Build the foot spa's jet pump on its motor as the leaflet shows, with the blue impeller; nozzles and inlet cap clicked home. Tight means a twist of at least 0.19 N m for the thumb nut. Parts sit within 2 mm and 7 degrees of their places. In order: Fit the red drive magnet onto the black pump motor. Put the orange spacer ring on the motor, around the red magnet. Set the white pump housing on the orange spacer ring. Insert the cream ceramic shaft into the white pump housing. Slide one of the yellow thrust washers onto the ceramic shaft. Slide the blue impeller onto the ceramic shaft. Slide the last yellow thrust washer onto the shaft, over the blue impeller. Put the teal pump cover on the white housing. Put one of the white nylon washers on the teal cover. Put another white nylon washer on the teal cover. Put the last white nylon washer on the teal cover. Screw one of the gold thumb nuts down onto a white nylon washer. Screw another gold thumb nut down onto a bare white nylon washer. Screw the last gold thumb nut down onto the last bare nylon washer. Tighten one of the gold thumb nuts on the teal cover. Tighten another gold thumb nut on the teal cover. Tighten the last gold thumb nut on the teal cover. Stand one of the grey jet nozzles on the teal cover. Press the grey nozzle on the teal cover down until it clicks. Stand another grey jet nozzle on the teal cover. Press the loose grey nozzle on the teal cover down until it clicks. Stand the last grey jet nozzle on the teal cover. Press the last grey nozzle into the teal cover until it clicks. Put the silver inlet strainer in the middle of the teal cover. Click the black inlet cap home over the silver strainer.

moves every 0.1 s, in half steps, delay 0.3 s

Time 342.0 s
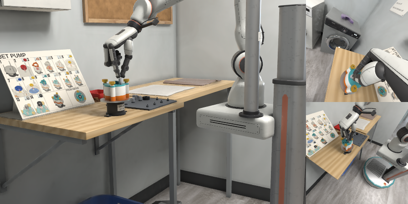C510 R466536622499600499414499450000t521557677i523575679m508562605r486557594l469555584e590440634

R504514502t504535484i507464482m500500495r500500496l501501496
R504516502m500500496r500500496l501501497
R504518502m500500496r500500496l501501497
Rm500500496r500501496l500501497
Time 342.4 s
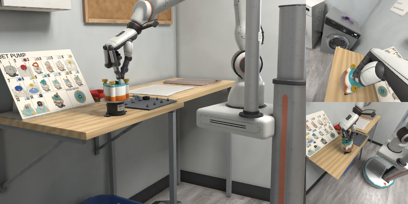C510 R466537622499600499414498450000t521557676i524572678m509562600r486557590l470557580e589440634

Rm500500496r500501496l500501497
Rm500500496r500501496l500501497
Rm500500496r499501496l500501497
Rm500501497r499501497
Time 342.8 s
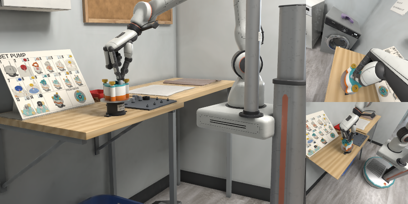C510 R466538622499600499414498450000t520558676i524572678m509562594r486558584l470558576e589440634

Rm500501497r499502498
R504506502t505534485i507467483m500501499
R503482504t504524490i505478489m500500503r500500502l501499502
R502460510t502503497i500502499m500499504r500499505l502496504
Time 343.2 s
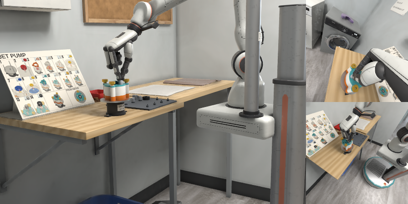C510 R466538622499600499414498450000t520558676i524572678m509563590r486559580l469559573e589440634

R508460539499504502500t501489500i498514500m500496511r500498510l501497510
R513484572499506502500t500487501i498514500m500499512
R516514589499508502500t500489502r500500505l500500505
R514534593500508500500m500500503r500500503l500500503
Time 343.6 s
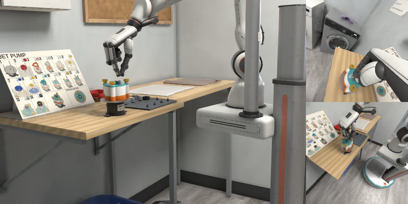C510 R466533626499600499413498451000t521556675i523577677m509561596r486558586l470556578e592440634

R515542591500508500500m500500502r500500503
R515544591500508500500
R516544594502508501500
R516544594502508501500
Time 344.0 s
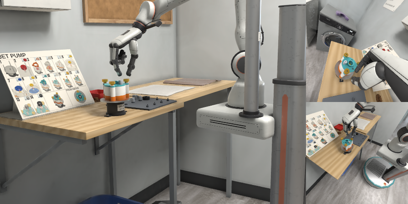C510 R469538645497600497410496456007t521545677i522587678m509561605r486557593l470555585e590440635

R516544594502508501500
R515544591502508501500
R514552579503506499500
R513562566503506499500
